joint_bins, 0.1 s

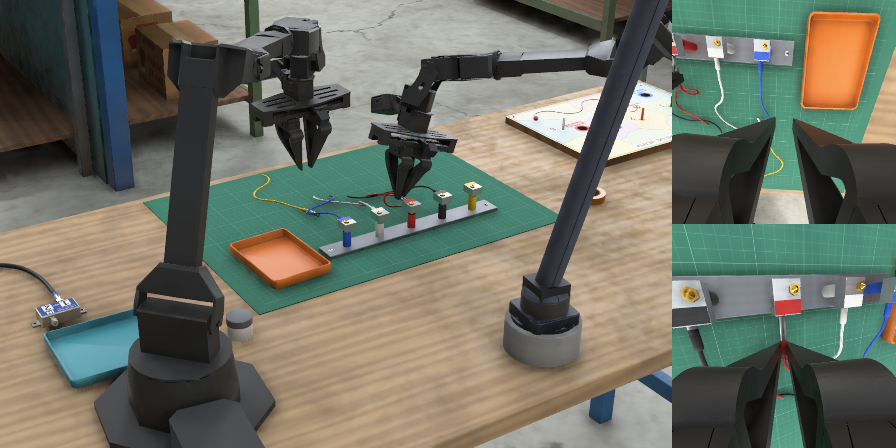R joints 48 47 53 16 70 37, 416 6 46, -6 31 -95, -12 94 31, 4. L joints 40 23 76 0 80 48, 420 167 128, 1 -1 -100, -14 99 -1, 15. Camera -1040 736 818, 82 -35 -45, -39 -92 -1

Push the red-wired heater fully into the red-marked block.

128 127 130 128 127 128 0 128 128 128 128 128 128 59
